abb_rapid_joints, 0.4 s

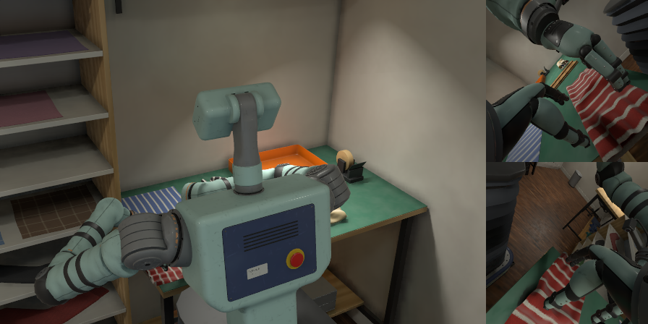R joints 72 30 -70 112 88 -78 25, 359 52 54, -1 -17 -99, 0 99 -17, 74, tips 13 -4 105, 17 83 106, 4 83 105. L joints 43 44 -36 103 110 -75 -26, 452 77 54, 0 -23 -97, 0 97 -23, 71, tips 13 3 105, 18 -81 107, 4 -81 105. Torso joints 196. Base. Camera -855 539 1013, 78 -44 -44, -48 -87 2
T_ROB_R: MoveAbsJ [72.4,30.5,-70.5,111.8,88.3,-78.1,25.0], vmax, fine, tool0;
T_ROB_R: g_MoveTo 73.6;
T_ROB_R: Set_thumb [13.2,-3.5,104.9];
T_ROB_R: Set_index [17.4,82.6,105.8];
T_ROB_R: Set_middle [3.6,82.8,105.4];
T_ROB_L: MoveAbsJ [42.9,43.5,-35.8,103.2,110.2,-74.8,-26.3], vmax, fine, tool0;
T_ROB_L: g_MoveTo 71.3;
T_ROB_L: Set_thumb [12.8,2.9,104.9];
T_ROB_L: Set_index [17.7,-80.9,106.7];
T_ROB_L: Set_middle [3.6,-81.0,105.0];
Set_torso [196.2];
Set_base [0.0,0.0,0.0];

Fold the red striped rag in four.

T_ROB_R: MoveAbsJ [82.1,19.7,-75.8,100.6,95.7,-86.3,31.8], vmax, fine, tool0;
T_ROB_R: g_MoveTo 49.3;
T_ROB_R: Set_thumb [12.2,7.2,104.9];
T_ROB_R: Set_index [17.4,69.3,105.7];
T_ROB_R: Set_middle [3.7,69.5,105.4];
T_ROB_L: MoveAbsJ [34.7,43.8,-28.4,101.0,120.9,-73.5,-40.6], vmax, fine, tool0;
T_ROB_L: g_MoveTo 49.6;
T_ROB_L: Set_thumb [12.8,-7.3,104.4];
T_ROB_L: Set_index [17.6,-70.3,105.4];
T_ROB_L: Set_middle [3.6,-68.8,105.1];
Set_base [0.2,0.0,0.0];
